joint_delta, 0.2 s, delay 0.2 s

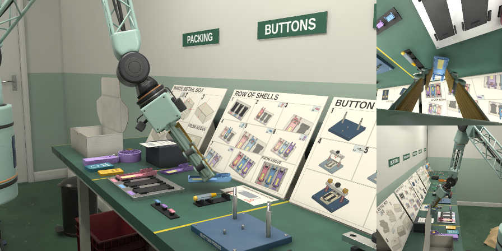R joints 58 49 116 137 23 17, 562 -677 860, 50 -29 -82, 50 87 -1, 44. Torso joints 160. Camera -4 -1572 1142, 49 86 -15, 87 -50 0

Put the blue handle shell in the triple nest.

R537486545381543494489
